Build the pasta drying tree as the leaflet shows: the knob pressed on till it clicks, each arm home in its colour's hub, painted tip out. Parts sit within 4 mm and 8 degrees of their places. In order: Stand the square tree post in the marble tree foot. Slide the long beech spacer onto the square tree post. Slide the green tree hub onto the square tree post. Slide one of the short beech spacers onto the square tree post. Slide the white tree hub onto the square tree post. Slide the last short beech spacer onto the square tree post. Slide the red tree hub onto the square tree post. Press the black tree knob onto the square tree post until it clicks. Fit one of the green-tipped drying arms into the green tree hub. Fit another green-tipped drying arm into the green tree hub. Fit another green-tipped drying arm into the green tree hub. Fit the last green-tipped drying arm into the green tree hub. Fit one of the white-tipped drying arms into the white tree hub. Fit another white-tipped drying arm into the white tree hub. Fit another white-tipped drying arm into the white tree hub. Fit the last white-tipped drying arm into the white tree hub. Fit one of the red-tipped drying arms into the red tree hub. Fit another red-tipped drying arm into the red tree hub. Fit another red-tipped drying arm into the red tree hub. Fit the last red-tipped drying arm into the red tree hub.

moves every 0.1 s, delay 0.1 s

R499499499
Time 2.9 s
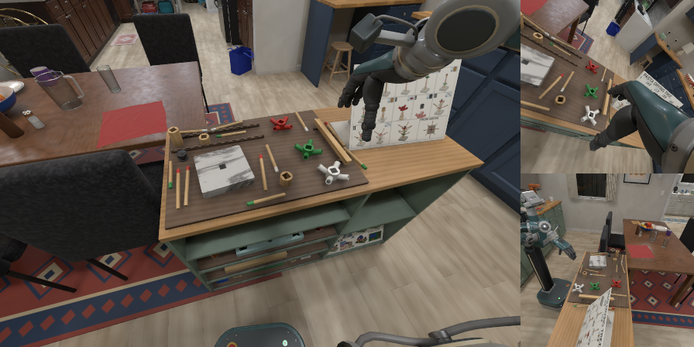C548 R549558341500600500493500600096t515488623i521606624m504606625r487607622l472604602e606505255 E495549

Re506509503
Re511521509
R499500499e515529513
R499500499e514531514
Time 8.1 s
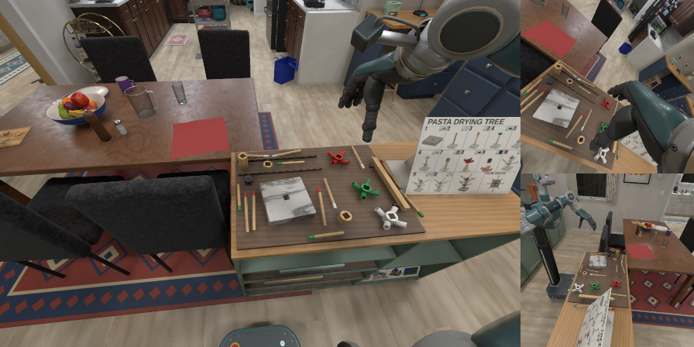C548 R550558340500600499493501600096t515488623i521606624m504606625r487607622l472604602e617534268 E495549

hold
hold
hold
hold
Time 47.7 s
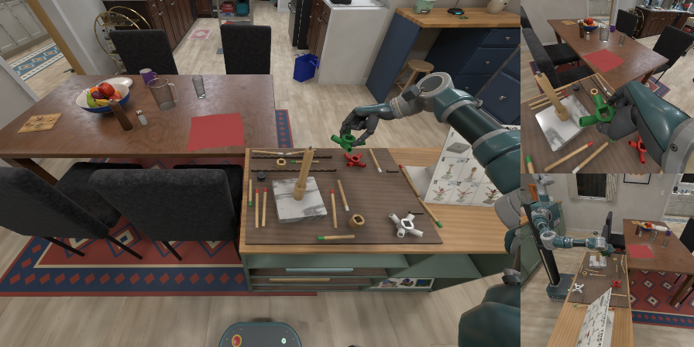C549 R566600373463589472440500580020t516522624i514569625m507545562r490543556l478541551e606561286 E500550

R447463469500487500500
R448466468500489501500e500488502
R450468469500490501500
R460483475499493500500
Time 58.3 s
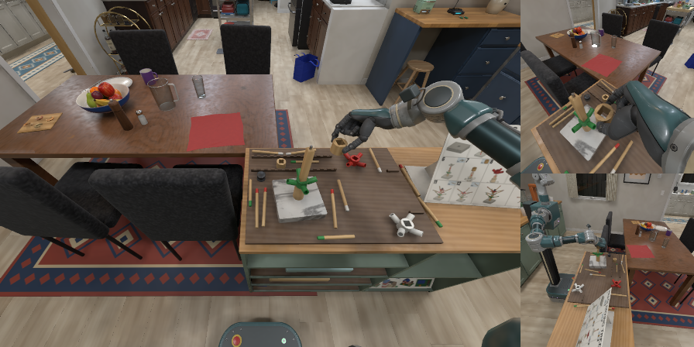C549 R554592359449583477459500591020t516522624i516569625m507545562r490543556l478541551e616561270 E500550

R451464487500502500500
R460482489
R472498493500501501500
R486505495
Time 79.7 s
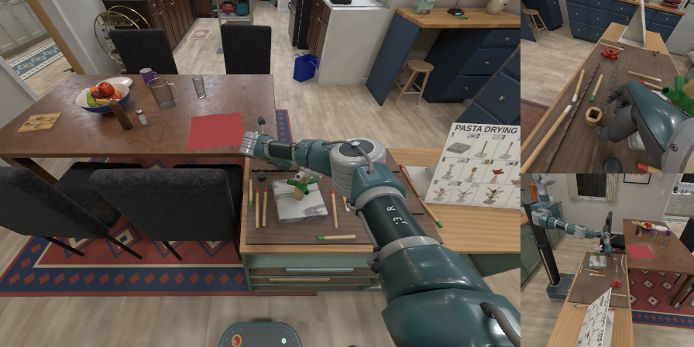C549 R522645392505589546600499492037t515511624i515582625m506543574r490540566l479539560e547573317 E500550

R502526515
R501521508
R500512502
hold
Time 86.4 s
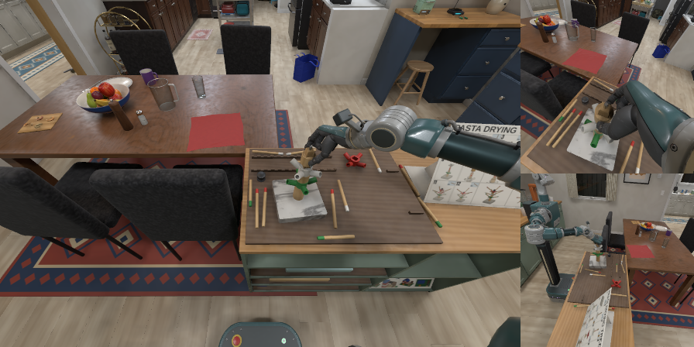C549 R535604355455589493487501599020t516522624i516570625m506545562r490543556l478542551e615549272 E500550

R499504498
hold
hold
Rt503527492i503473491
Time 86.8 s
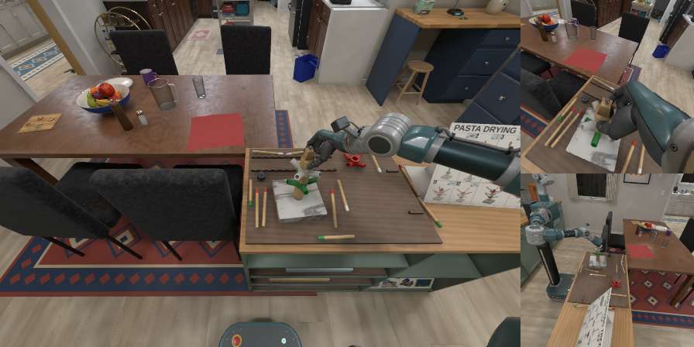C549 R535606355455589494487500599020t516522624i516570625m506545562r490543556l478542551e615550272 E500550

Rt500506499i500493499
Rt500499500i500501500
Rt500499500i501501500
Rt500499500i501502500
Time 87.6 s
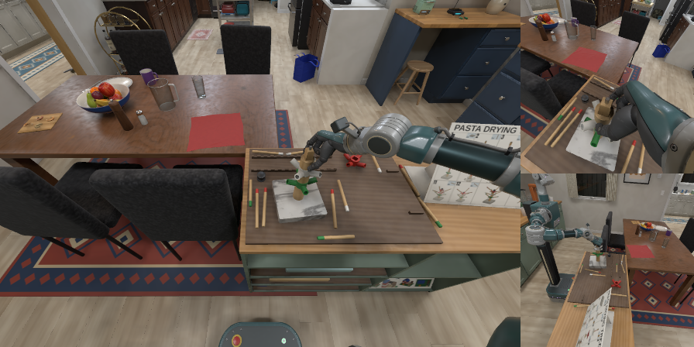C549 R535607355455589494487501599029t516516625i516576626m506544564r490542557l478542552e615550272 E500550

Rt499496500m500500506r500499503l501498506
Rm500500506r500501505
Rr500499505
R501495500t500501500m500500503r500499505l500500502
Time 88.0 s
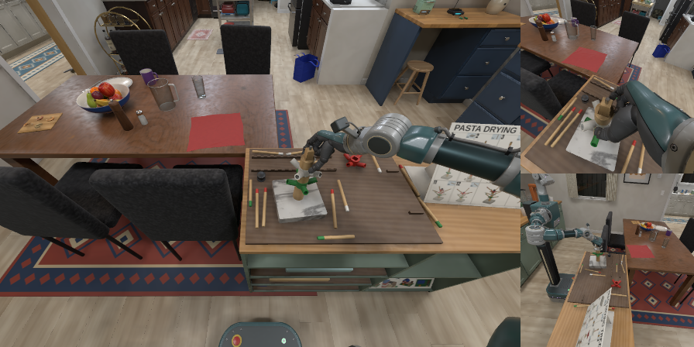C549 R535607355455589494487501599038t515510625i515582626m506544572r490541562l479539558e615550272 E500550

R510481501
R522469503500503500500
R537472508501511500500
R546487513501519501500m500500501
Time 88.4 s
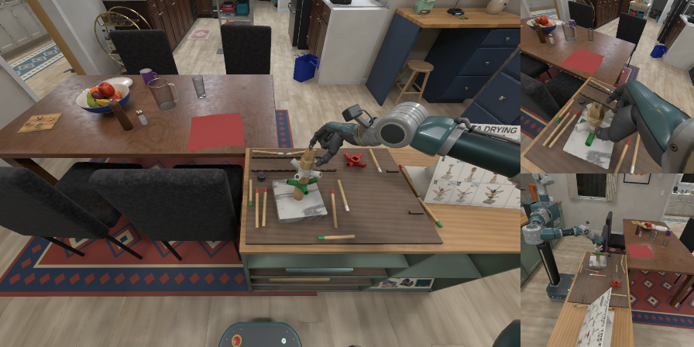C549 R541599356455589495490501599037t515511625i515582626m506544574r490540566l478539559e616548269 E500550

R548507518501526501500
R543522520501530502500
R537530521502533502500e500505500
R533531520502534502500
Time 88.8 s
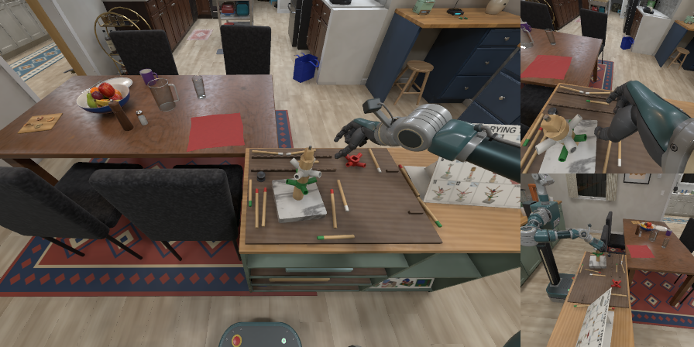C549 R560602364454588513526499597037t515511625i515582626m506544574r490540566l478539559e619550263 E500550

R531529519502534501500
R531529518501535501500
R530529519502535501500
R529529520502535501500
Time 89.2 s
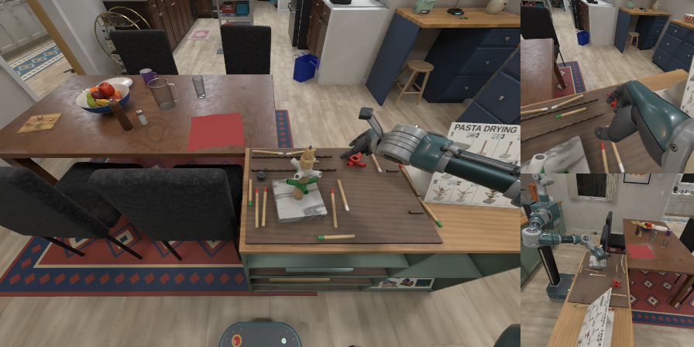C549 R574614373464586535568498574037t515511625i515582626m506544575r490540566l478539559e617553267 E500550

R529529520502535501500
R530529522502535501500e479513535
R531530523502534501500e475514537
R531532524502532501500e471518538
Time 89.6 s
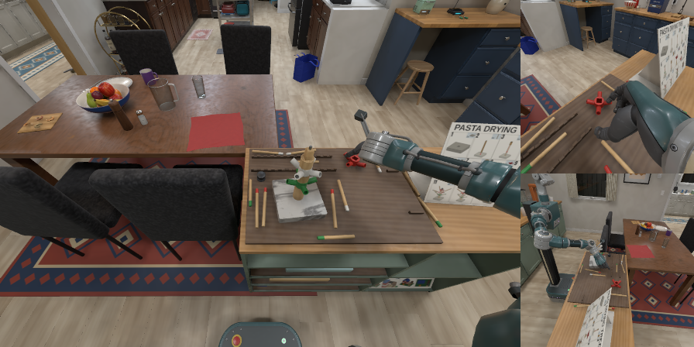C549 R587625383483584551594498534037t515511625i515582626m506544575r490540566l478539559e611559278 E500550

R531536525502530501500e467523537
R528537525501525501500
R518535522501517500500
R507528516500509500500
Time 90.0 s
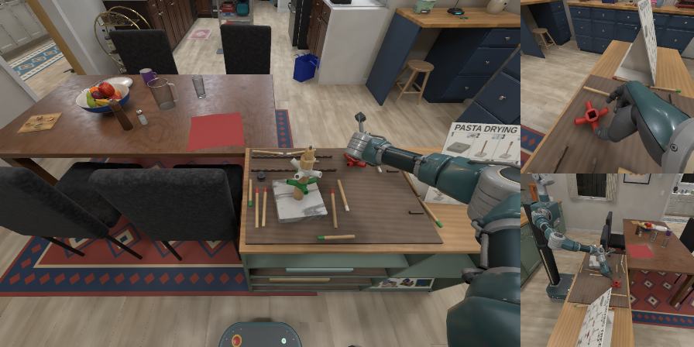C549 R601639393502583556600500497037t515511625i515582626m506544575r490540566l478539559e600566292 E500550

R501516508
hold
hold
hold
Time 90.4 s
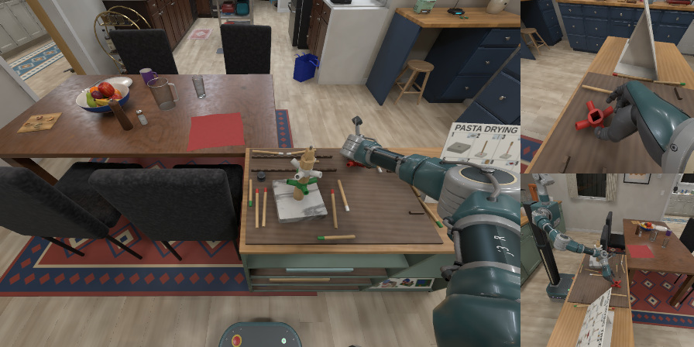C549 R602645396505583556600500492037t515511625i515582626m506544575r490540566l478539559e593572297 E500550

hold
hold
R498499499
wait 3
R501510509
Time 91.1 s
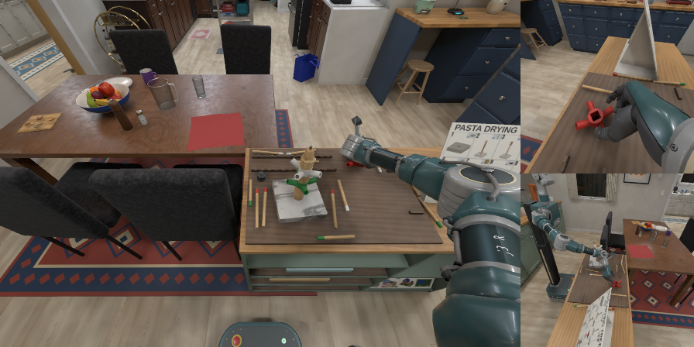C549 R602645396505583556600499492037t515511625i515582626m506544575r490540566l478539559e592572298 E500550

R503520517501499500500
R501526516
R501522508
R500513501
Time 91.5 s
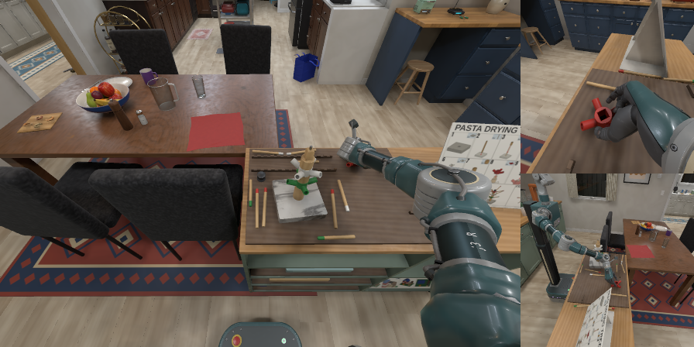C549 R603653402504583556600500493037t515511625i515582626m506544575r490540566l478539559e585577301 E500550

hold
hold
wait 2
Rt500504500i500496500
hold
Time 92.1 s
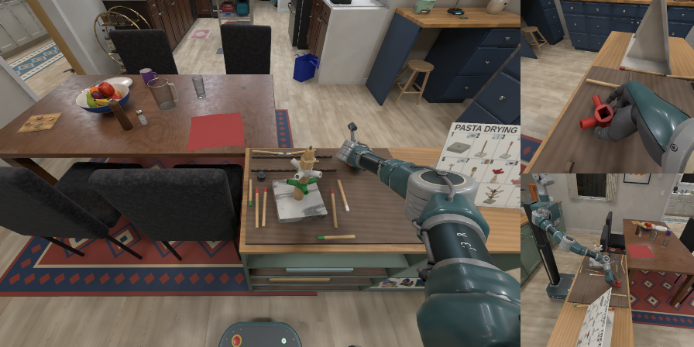C549 R603655402504583556600500493037t515511625i515582626m506544575r490540566l478539559e583580302 E500550

Rt500504500i500496500
Rt500504500i500495500
Rt500504500i500494500
Rt500504500i500494500
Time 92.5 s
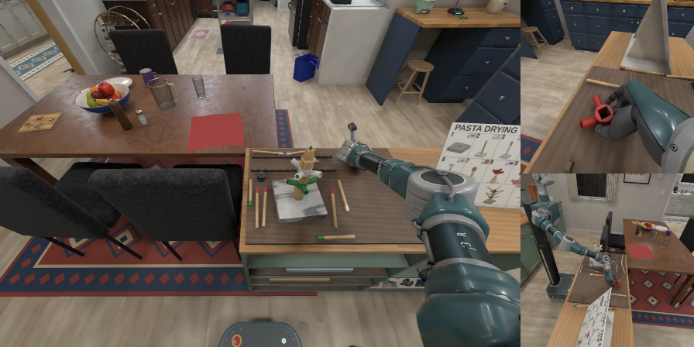C549 R603655402504583556600500493030t515516625i515578626m506544575r490540566l478539559e583580302 E500550

Rt500504500i500494500
Rt499504500i499494500
Rt499501500i499496500
Rt501514497i502485496m500500498r500500499l501500499
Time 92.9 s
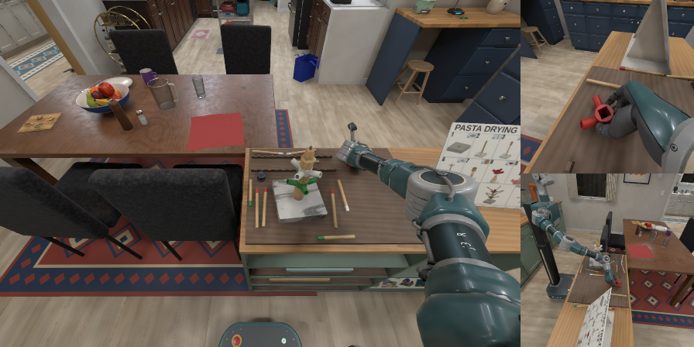C549 R603655402504583556600500493024t515519625i515571626m506544575r490540566l478539559e583580302 E500550

Rt502529492i504472490m500500497r500500497l501500497
Rt504540485i506463483m500500497
Rm500500497r500500497
Rt504541484i507462483m500500497r500500497l501500498
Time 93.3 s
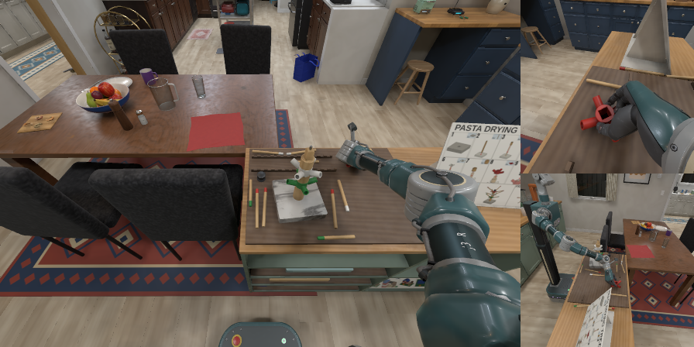C549 R603655402504583556600500493020t515521624i515569625m506544572r490540563l479539557e583580302 E500550

Rm500500497l501501498
Rm500500497r500500497l500501498
Rm500500497r500500497l500500498
hold
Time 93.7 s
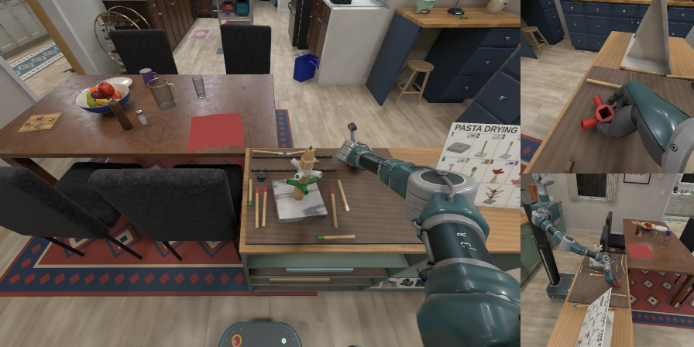C549 R603655402504583556600500493020t515522624i515569625m506544568r490540560l479540554e583580302 E500550

Rm500500497r500501497l500501498
hold
hold
R499498498m500501498r499501499l500501499
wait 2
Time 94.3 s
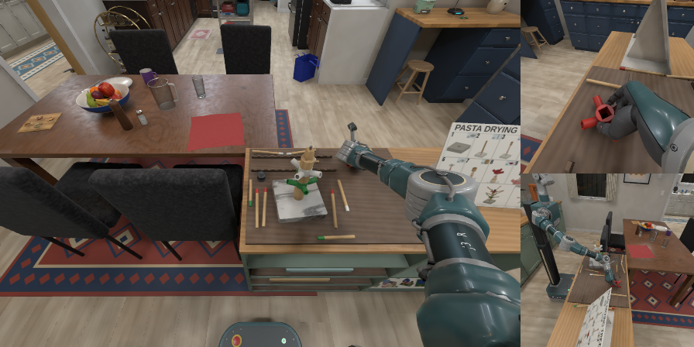C549 R603655402504583556600500493020t515522624i515569625m506544564r490541557l479541552e583580302 E500550

Rr500502499
R499496499
R499484498
R498470496500499499500e515481496
R493457486500496500500e531470487
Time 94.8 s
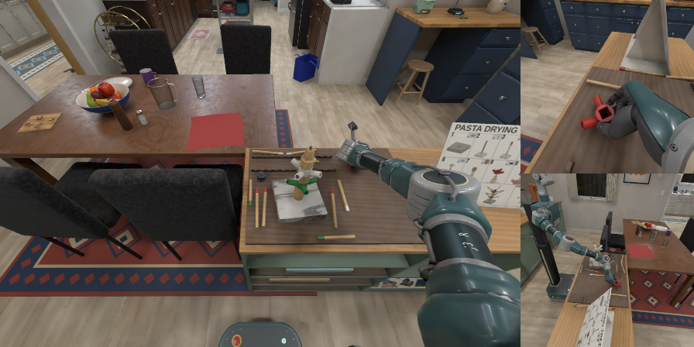C549 R603653402504583556600500493021t515522624i515569625m506545563r490543556l478542551e584578301 E500550

R488452475500493500500e540467477
R483450463500489500500e546468466
R480451457500486500500e544472460
R477452453500483500500e542473454
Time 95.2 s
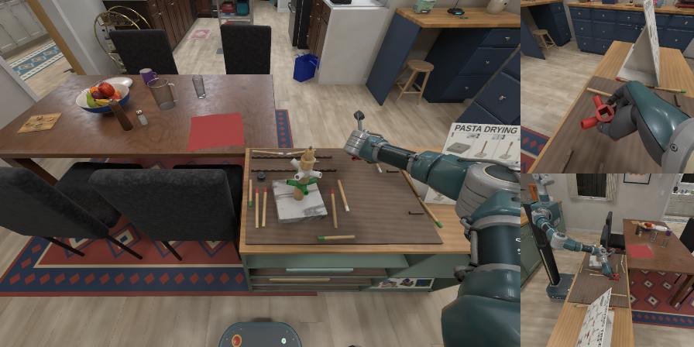C549 R599636394500583557600499501021t515522624i515569625m506545563r490543556l478542551e599566293 E500550

R476453452500481500500
R474455452500480500500
R472454454500480501500
R466455459500479501500
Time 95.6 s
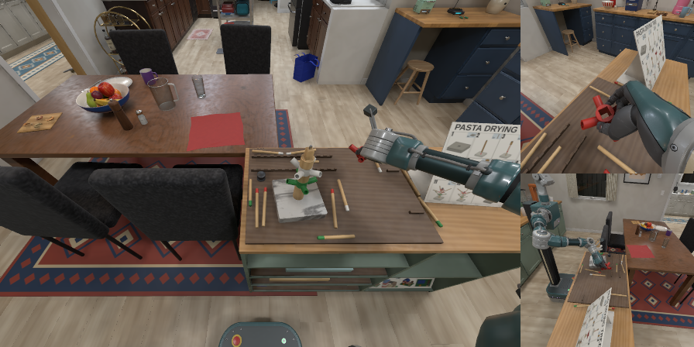C549 R590617375487583555597499525021t515522624i515569625m506545563r490543556l478542551e614556274 E500550

R460456465500478500500
R453458472500478500500e506489480
R447460479500479500500
R442462485499481500500
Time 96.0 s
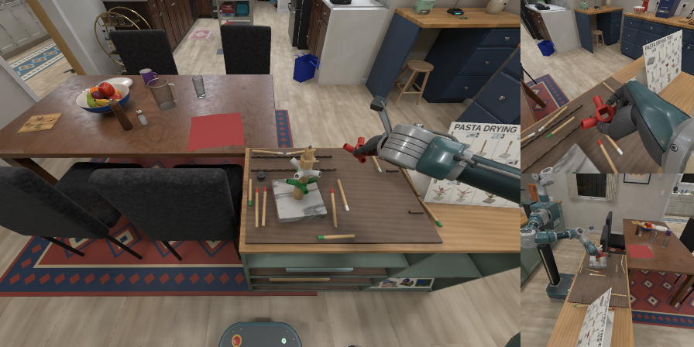C549 R574600361471583549586499552020t515522624i515569625m506545563r490543556l478542551e619552261 E500550

R439465489499482500500
R439465492500483500500e489485523
R440467492500485500500
R450480493500490500500
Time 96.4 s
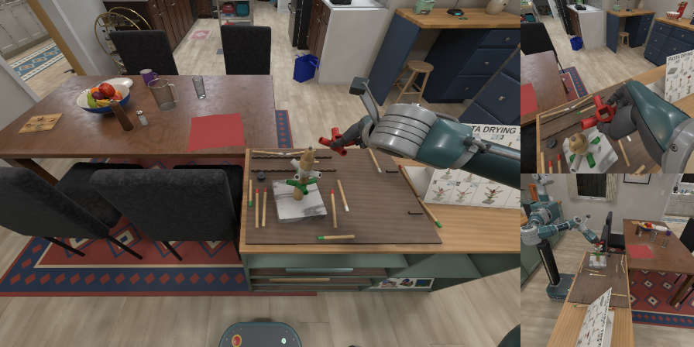C549 R551586356461583539570500571020t515522624i515569625m506545563r490543556l478542551e617548267 E500550

R464497494499494501500
R481507496500497501500
R493504498
R498501498
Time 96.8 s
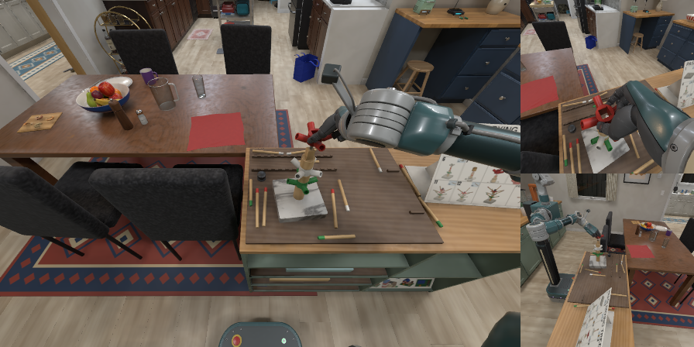C549 R536582354457583535562500578020t515522624i515569625m506545563r490543556l478542551e613544275 E500550

hold
hold
hold
hold
R499500499
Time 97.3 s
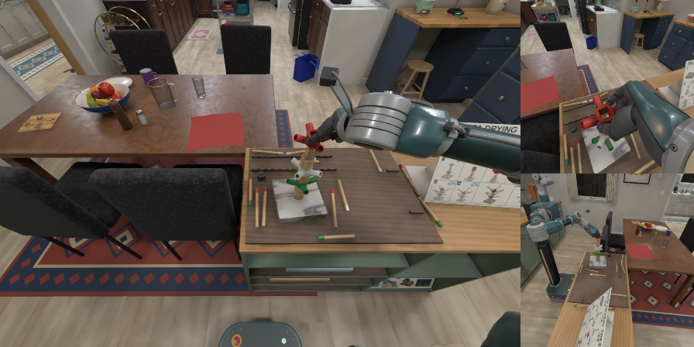C549 R535582354456583535562500578020t515522624i515569625m506545563r490543556l478542551e613544276 E500550

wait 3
R498502500
R498504501500499499500
R498507501
R499508500
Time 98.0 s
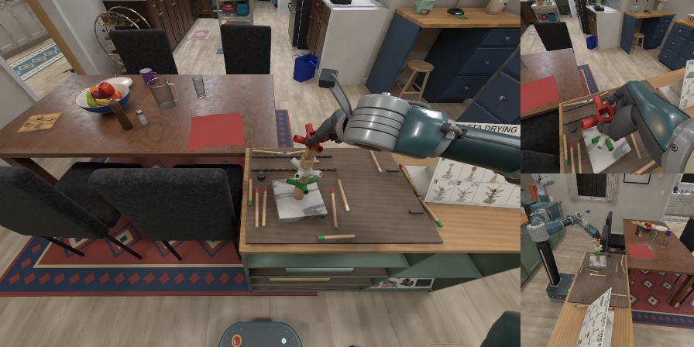C549 R535584355456583535562500579020t515522624i515569625m506545563r490543556l478542551e613545276 E500550

R499509499
R499509498
R499509498
R499509499
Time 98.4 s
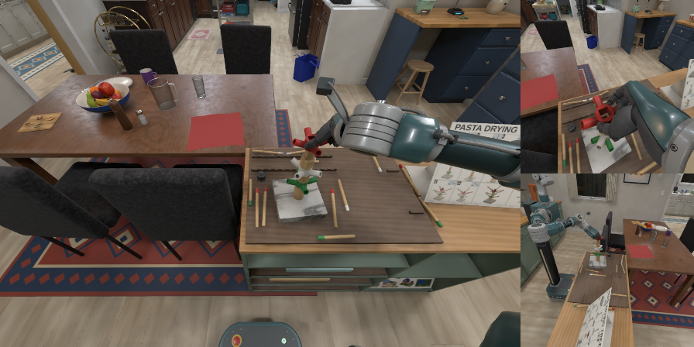C549 R535587355456583535561499579020t515522624i515569625m506545563r490543556l478542551e613546276 E500550

R499509499
R499510499
R499510499
R499510499
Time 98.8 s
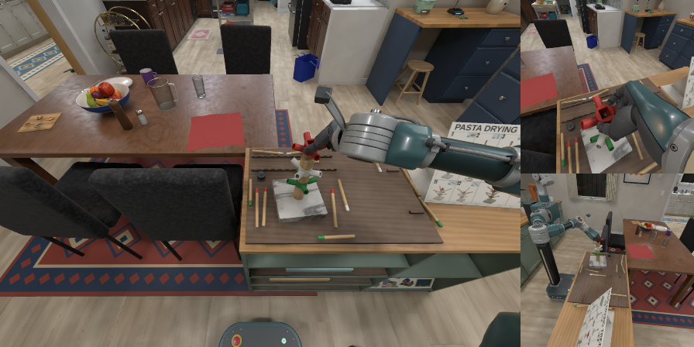C549 R535591355457583535561499579020t515522624i515569625m506545563r490543556l478542551e613548276 E500550

R499511499
R498512499
R499509498
hold
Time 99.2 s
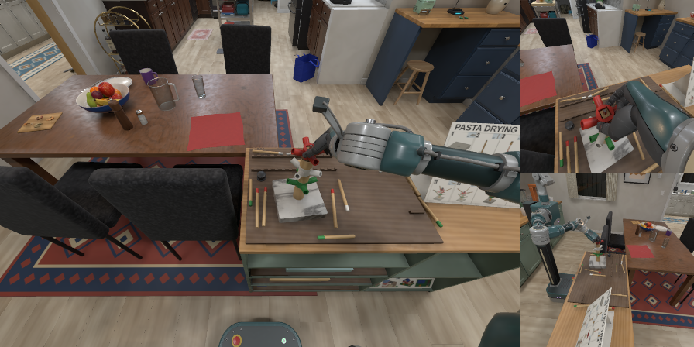C549 R535596355456583535562499579020t515522624i515569625m506545563r490543556l478542551e613550277 E500550

R499501498
hold
hold
Rt501521495i503479494
Rt499500500i500499500
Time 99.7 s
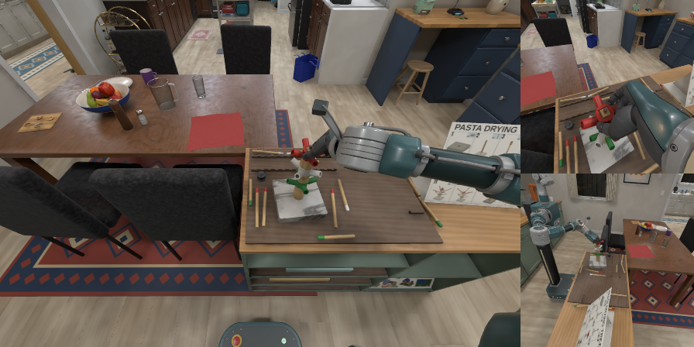C549 R535596355456583535561499579021t515522624i515569626m506545563r490543556l478542551e613551277 E500550

Rt500499500i500501500
Rt500499500i500501500
R499501499t500499500i500501500
Rt500498500i500502500
Rt500493499i500508499m500499504r500498503l500498502
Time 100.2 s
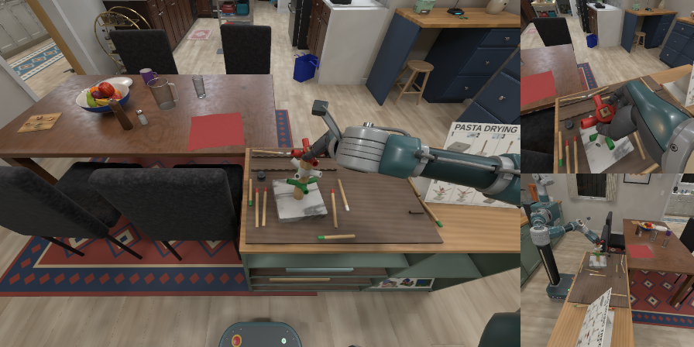C549 R535597355456583535562499579025t515519625i515572626m506545563r490543556l478542551e613551277 E500550

Rt500492499i501510499m500500506r500497504l501497503
Rt500495500i501506500m500500506r500499505l500498505
Rt500499500i500502500m500500506r500499503
R503491497500501500500m500499505l500500503e502493495
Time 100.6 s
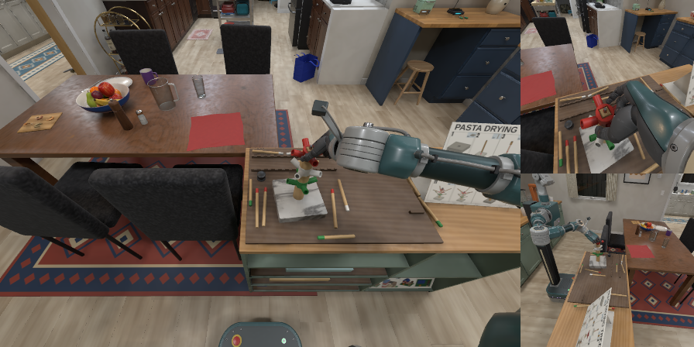C549 R535597355456583535561499579036t515512624i515581625m506545568r490540560l479539554e613551277 E500550

R510476492499501500500t500501500m500499504r500500502
R515458490499503499500r500500502l501500502
R517445491497505498500m500500501r500500502
R498451497496508497500r500500502l501500502
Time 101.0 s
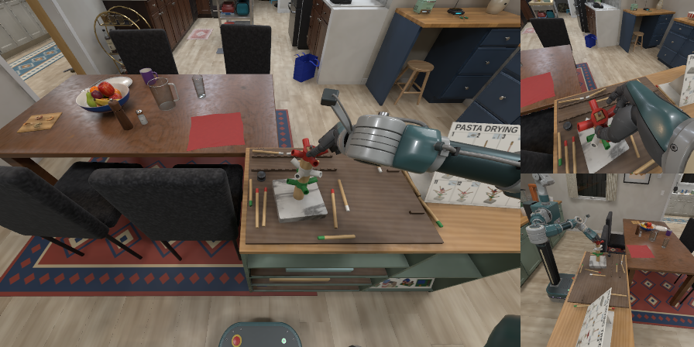C549 R539589353457584535563500578034t515513624i515580625m506544573r490540563l478539557e615547273 E500550

R466471505495509497500r500500502e469474544
R439493512494510496500r500500502l500500501e448474567
R430505517493512495500e434478571
R435517518493513495500e430490562
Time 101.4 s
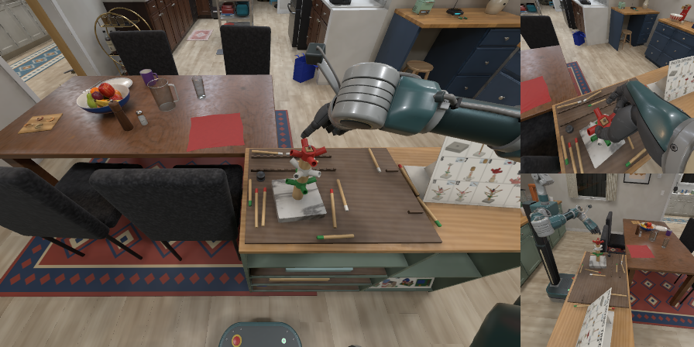C549 R530576354465587534572502569034t515513624i515580625m506544574r490540565l479539559e604538287 E500550

R444530517494513495500e431502551
R457544517494513496500e440514539
R471555517494513496500e449525530
R483561517494512496500e459531522
